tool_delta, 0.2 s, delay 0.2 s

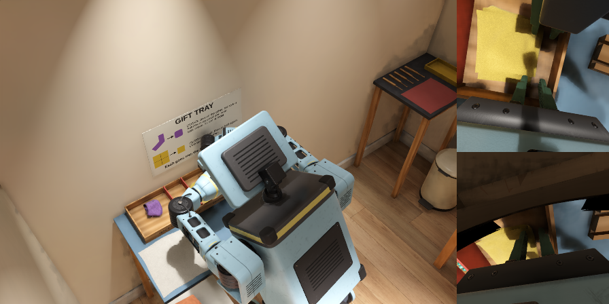R -126 1595 1331, 2 100 -3, 82 0 57, 23. L -68 1596 1247, -19 94 28, 82 0 57, 23. Base. Camera 1623, -2 73 68, 100 3 0

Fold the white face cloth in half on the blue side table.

R497499450500500501504 L514492454499499502504 B500500500
